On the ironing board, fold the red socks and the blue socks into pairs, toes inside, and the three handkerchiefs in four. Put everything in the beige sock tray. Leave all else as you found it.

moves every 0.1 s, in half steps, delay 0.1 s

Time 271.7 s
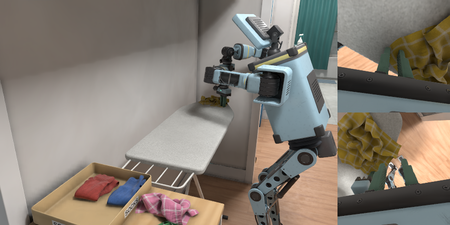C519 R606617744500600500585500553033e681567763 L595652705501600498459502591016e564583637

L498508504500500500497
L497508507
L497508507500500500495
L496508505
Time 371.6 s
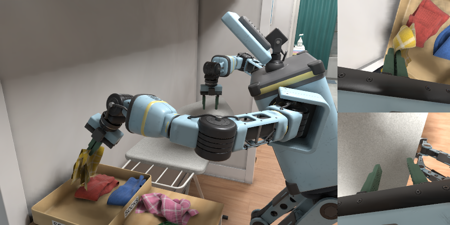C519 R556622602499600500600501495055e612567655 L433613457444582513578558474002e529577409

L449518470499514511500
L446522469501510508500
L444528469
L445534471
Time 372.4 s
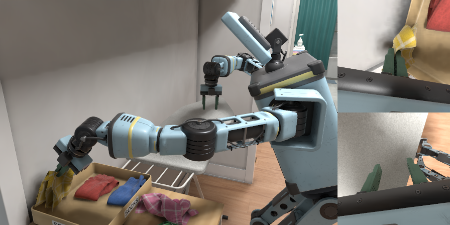C519 R555622602499600500600501495055e612567655 L410627444439577521569564466002e520585424

L529542486
L539542483
L539540483e528506449
L536538487501500496500
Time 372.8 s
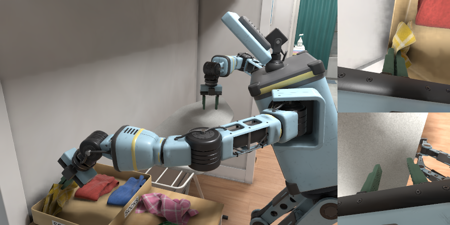C519 R556622602499600500600501495055e612567655 L415636441439576520569564466002e524590416

L532534488502500493500
L528534489
L526528490501500496500
L526524490500500494500
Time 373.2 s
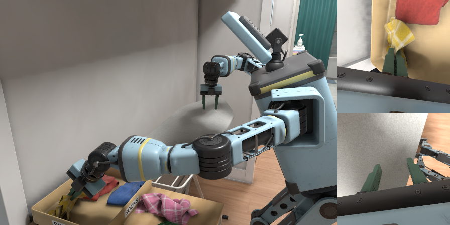C519 R556622602499600500600501495055e612567655 L422644438441578521571562467002e529591409

L526520490503500495500
L524516488503500495500
L520514491
L520514491
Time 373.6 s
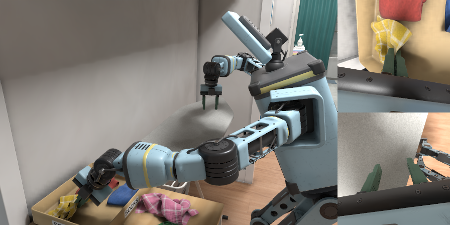C519 R556622602499600500600501495055e612567655 L427648436444580521573560468002e532592405

L518512492501500497500
L517508493501500496500
L517508495
L517508493501502497500
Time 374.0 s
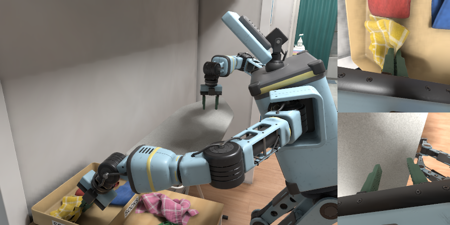C519 R556622602499600500600501495055e612567655 L432651434446581522575559468002e535592402

L515508493501502497500
hold
L502502499
hold
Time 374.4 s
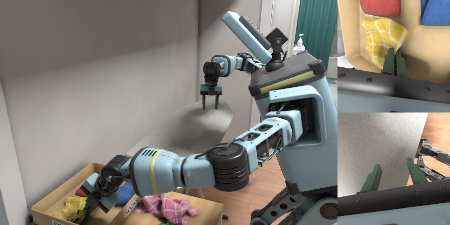C519 R556622602499600500600501495055e612567655 L434653432447582523575558468002e536592400

hold
L502500499498498492510
L504498499494498487512
L504498499493500485500
L504498499493500485507
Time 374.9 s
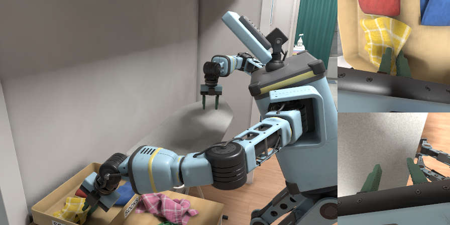C519 R556622602499600500600501495055e612567655 L435652432451585520578553467015e535592402

L504498499493500483500
L506498498493500483500
L508500498492500482500
L513504494490500476500
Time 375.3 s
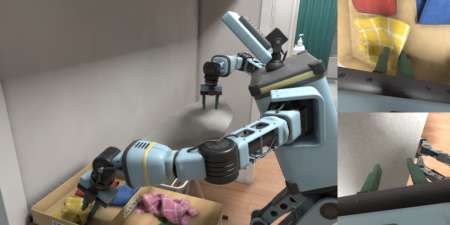C519 R556622602499600500600501495055e612567655 L436652432462591516584541465022e531591406

L515504493490500474500
L515504493490500476500
L515504495490500476500
L517504493488500476500
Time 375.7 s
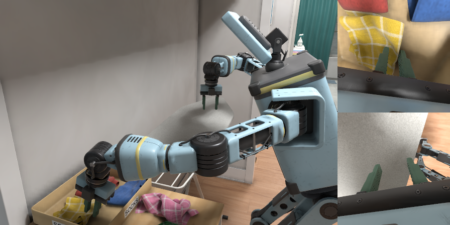C519 R556622602499600500600501495055e612567655 L439653430479597509590523462022e526590413

L520502491490500480500e485490526
L524502490493500485500e495490506
L525500488496498487500
L525500488496500487500
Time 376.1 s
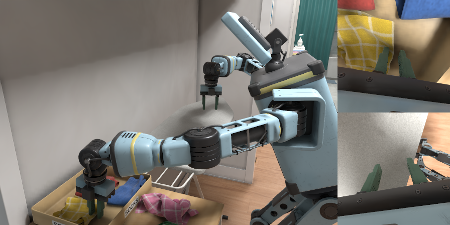C519 R555622602499600500600501495055e612567655 L443653429494600502592506461022e523589419

L526504490494500487500
L524500490494500489500
L517488493498500492500
L508474498499500498503
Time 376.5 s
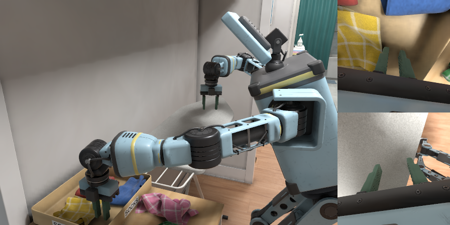C519 R555622602499600500600501495055e612567655 L449653426503600498592496461022e523588418

L501458502501500502500
L500444500
L502436499501500504500
L502430499501500504504
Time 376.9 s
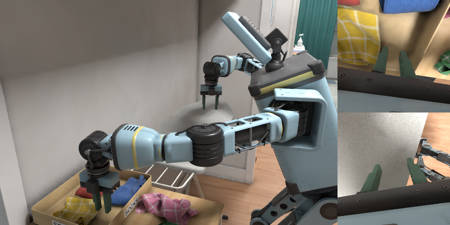C519 R556622602499600500600501495055e612567655 L450645426504600498592496462025e524585416

L502434499501500504500
L500442500e503470497
L500454500503500501500
L500466500
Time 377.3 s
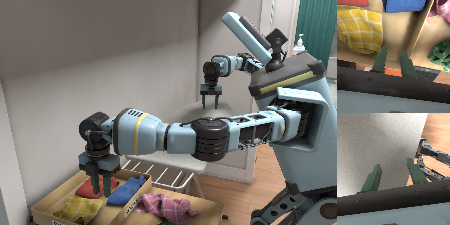C519 R556622602499600500600501495055e612567655 L450630426501600499592499462029e526578413

L502484499
hold
hold
L512498505500500500503
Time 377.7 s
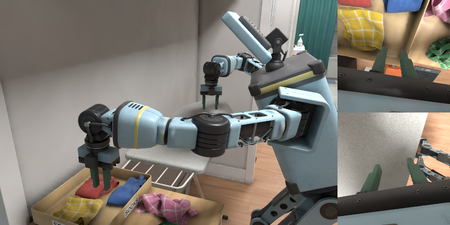C519 R556622602499600500600501495055e612567655 L450626426500600500592500461029e526577413

L527496506
L540496506501498502500
L549496510500498500506
L561496512500498500500
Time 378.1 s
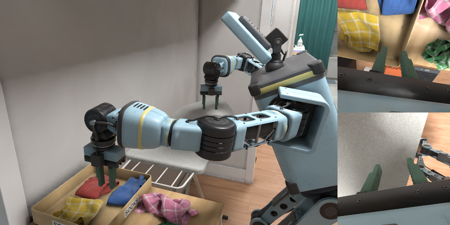C519 R556622602499600500600501495055e612567655 L455625427500600500593500462029e530577407

L572498515500496500503
L585498515
L595500516502496499503
L604502517502494499500
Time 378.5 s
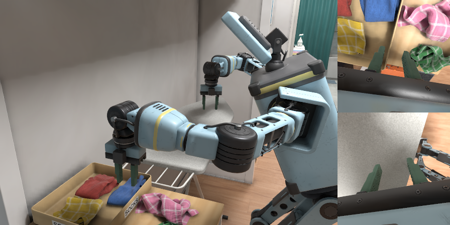C519 R555622602499600500600501495055e612567655 L468624430499600499593501464038e540578396

L610504515499492498500
L607510514499492498500
L600518512501492497500
L589522509501490497500
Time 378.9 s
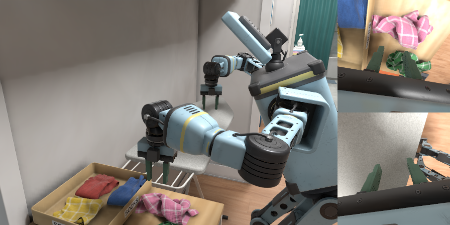C519 R556622602499600500600501495055e612567655 L491625433499600499595501468041e554580385

L576522507501492497503
L563520507501494497500
L552516505502494499500
L540514502500496500500
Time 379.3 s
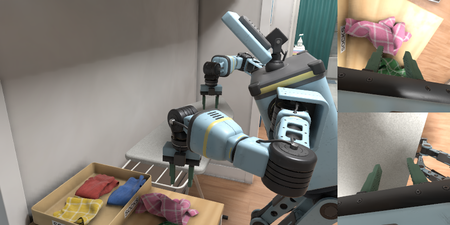C519 R556622602499600500600501495055e612567655 L510629435499600500597501474044e565582380

L530512501499496498500
L517506501
L504502501
hold
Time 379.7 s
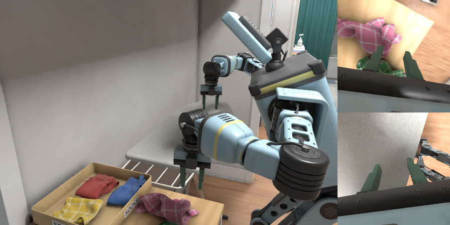C519 R556622602499600500600501495055e612567655 L519632435500600499598500478044e569582378

hold
L502500499500496500500
L502500499500492500500
L502500499500490500500
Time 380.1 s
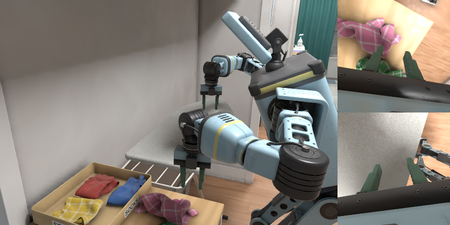C519 R556622602499600500600501495055e612567655 L519632436500600500598500479044e569582378

L502500499500488500500
L502500499500488500500
L502500499500486500503
L504500499500484500500
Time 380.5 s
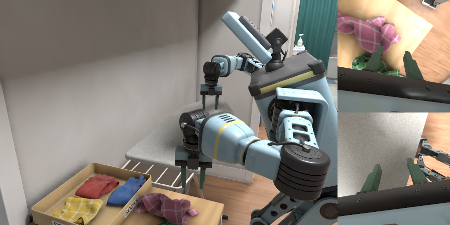C519 R556622602499600500600501495055e612567655 L519632435500600499599500487044e570582378

L504502499502482499500
L504502499502478499500
L503502497500476500500
L503504497500474500500
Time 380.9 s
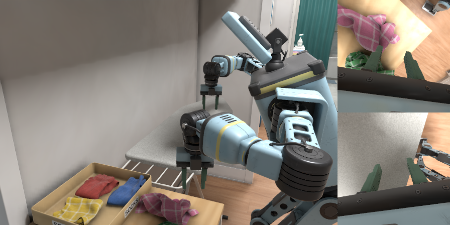C519 R556622602499600500600501495055e612567655 L520632435500600500600500502047e571582377

L504504499500472500500
L504504499500470500500
L504504499500468500500
L504506499500466500500
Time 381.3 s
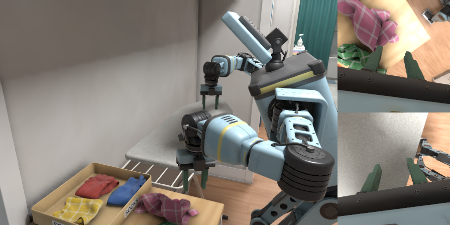C519 R556622602499600500600501495055e612567655 L521633435500600500598500520047e572582377

L504508499502466499503
L504510499502464499500
L502510499500462500500
L501510497500462500500
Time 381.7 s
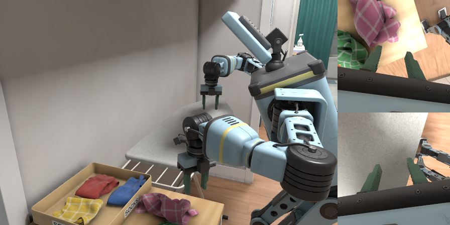C519 R556622602499600500600501495055e612567655 L521635434500600500588500548050e573582377

L501512497500464500500
L501512497500464500500
L502512499502464499500
L502512499502466499500
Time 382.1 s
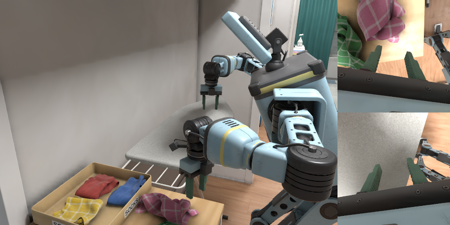C519 R556622602499600500600501495055e612567655 L522637434500600500570500571050e573582377

L502514499500466500500
L500514500500468500500
L499512498500472500503
L499512498500474500500
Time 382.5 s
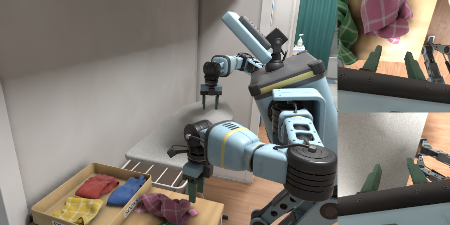C519 R556622602499600500600501495055e612567655 L522640434500600500549500587050e574582377

L500514500500476500500
L500518500500480500500
L500520500500482500500
L498520501500482500500
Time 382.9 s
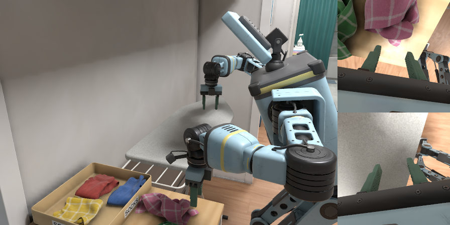C519 R556622602499600500600501495055e612567655 L522644434500600500533500595053e574582377

L498520501500484500500
L499518498500488500500
L500516500500490500500
L500514500500490500500
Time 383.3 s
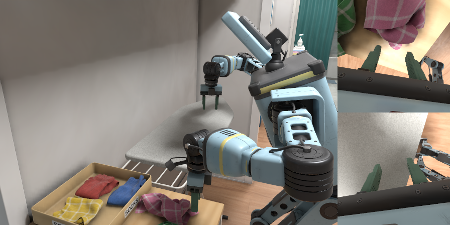C519 R556622602499600500600501495055e612567655 L522648434500600500521500598053e573582377

L500512500500490500500
L498508501
hold
L500500500
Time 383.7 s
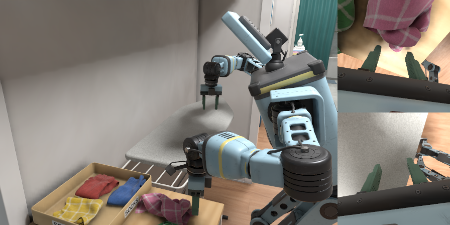C519 R556622602499600500600501495055e612567655 L522651434500600499514501599053e572583377

hold
L500500500500500500497
L503506501500506500500
L503514501500512500497
L503516501500514500500
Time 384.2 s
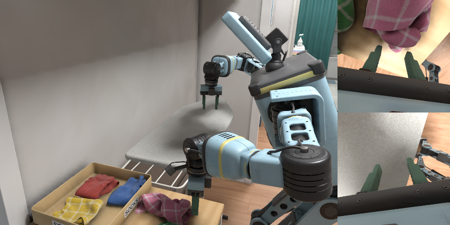C519 R556622602499600500600501495055e612567655 L522651434500600500516500599050e572583377

L503516501500514500500
L503510501500510500500
L500502500
hold
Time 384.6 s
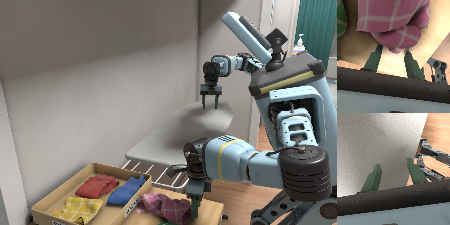C519 R556622602499600500600501495055e612567655 L522654434500600500526500597048e572583377

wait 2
L500502500
L500504500
L500504500
L500504500
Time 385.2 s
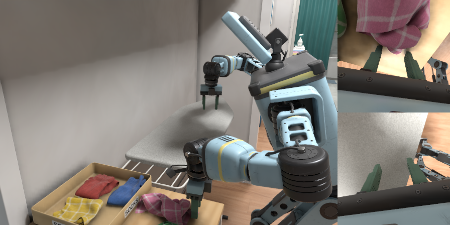C519 R556622602499600500600501495055e612567655 L522654434500600500526500597048e572583377

L500504500
L500504500
L500504500
L500504500
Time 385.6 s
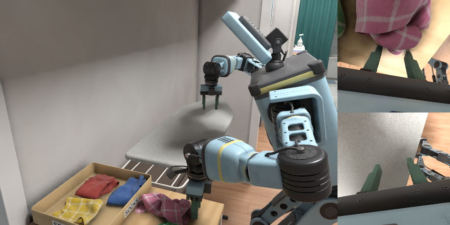C519 R556622602499600500600501495055e612567655 L522655434500600500526500597048e571583377

L500504500
L500504500
L500504500
L500504500
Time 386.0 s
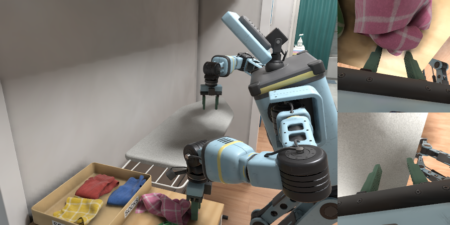C519 R556622602499600500600501495055e612567655 L522656434500600500526500597048e571583377

L500504500
L500504500
hold
hold
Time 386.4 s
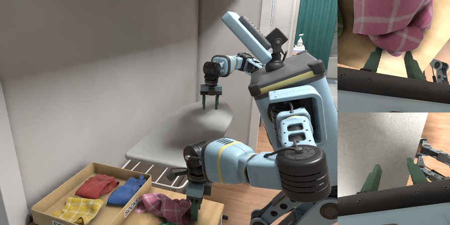C519 R556622602499600500600501495055e612567655 L522657434500600500526500597048e571583377

hold
L500500500500500500493
hold
hold
hold
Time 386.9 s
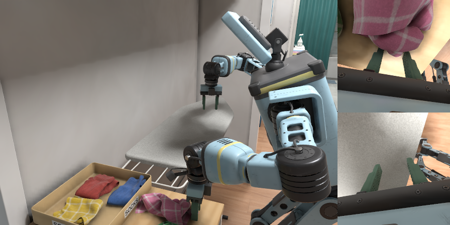C519 R556622602499600500600501495055e612567655 L522657434500600500526500597041e571583377

L500502500500500500493
hold
hold
hold
L499504498
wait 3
L499504498500500500494
hold
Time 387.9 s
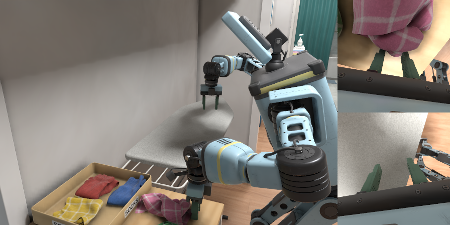C519 R556622602499600500600501495055e612567655 L522657434500600500526500597034e571583377

L499504498500500500494
L500504500500500500497
hold
hold
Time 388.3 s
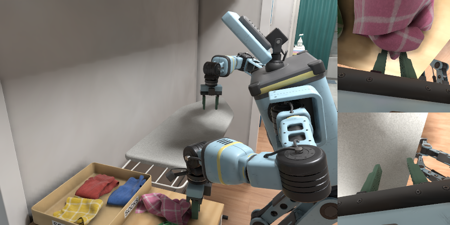C519 R556622602499600500600501495055e612567655 L522657434500600500526500597026e571583377

L500504500500500500495
hold
hold
L500504500500500500497
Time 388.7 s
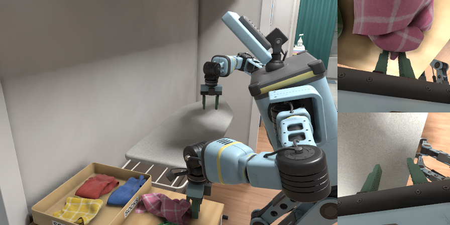C519 R556622602499600500600501495055e612567655 L522657434500600500526500597021e571583377

L500504500500500500492
hold
hold
hold
L500504500500500500495
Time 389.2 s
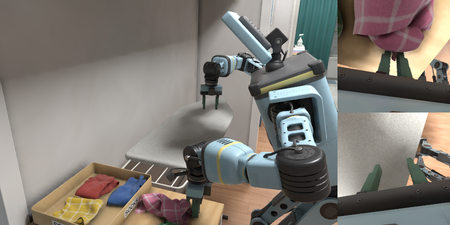C519 R556622602499600500600501495055e612567655 L522657434500600500526500597014e571583377

hold
L500504500500500500497
hold
hold
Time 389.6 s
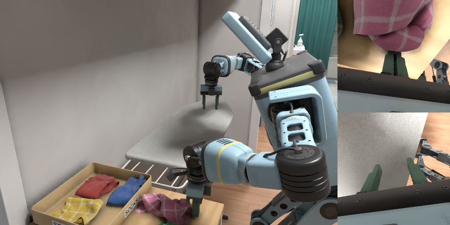C519 R556622602499600500600501495055e612567655 L522657434500600500526500597002e571583377

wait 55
L502492499
L504484499
L504478501501500502495
L504476501
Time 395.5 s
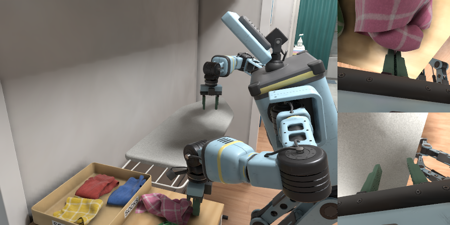C519 R555622602499600500600501495055e612567655 L523656434500600500526500597002e572583377

L504474501
L503472501
L501470502
L503468501
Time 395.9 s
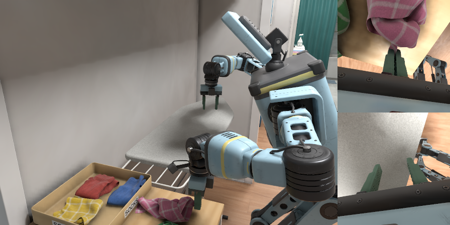C519 R556622602499600500600501495055e612567655 L524650434499600500526500597002e573582377

L500464500
L501462502
L497458503
L493454504
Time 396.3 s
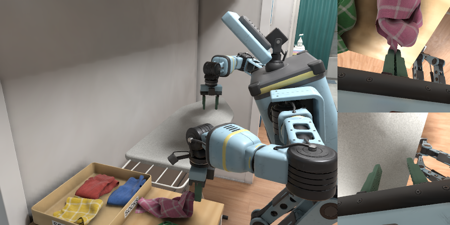C519 R556622602499600500600501495055e612567655 L524643434499600500526500597002e574581376

L491450505
L489448504
L485444505
L483440507
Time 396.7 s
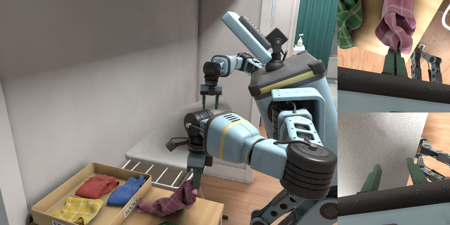C519 R556622602499600500600501495055e612567655 L522631435499600500526500597002e572581377

L482434508
L480432509
L480430509501500497500
L480426510
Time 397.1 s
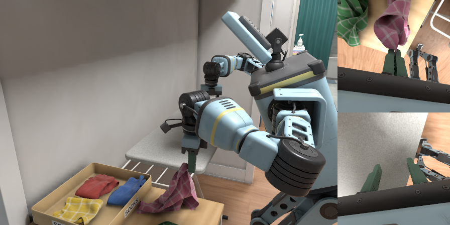C519 R556622602499600500600501495055e612567655 L518616437499600500526500597002e565581379

L483422512502500499500
L485420513504500499500e460482521
L487432512504500499500
L491450511
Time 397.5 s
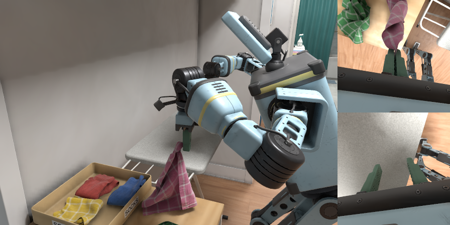C519 R556622602499600500600501495055e612566655 L514599440501600502526498597002e556578384

L492460509502500499500
L492456509504500499500
L492446513504500499500e494450514
L488428521504500499500e499426517
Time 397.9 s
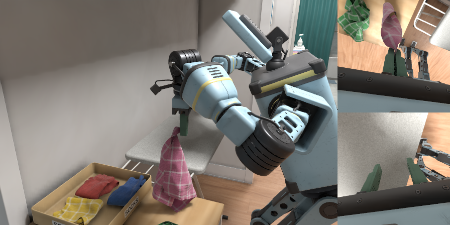C519 R555622602499600500600501495055e612566655 L512590441501600504526496597002e552572387

L491430518e500430519
L495454510503498501500
hold
hold
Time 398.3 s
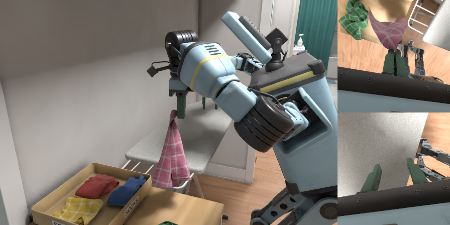C519 R556622602499600500600501495055e612567655 L510577445502600506526493596002e552560390

hold
hold
hold
hold
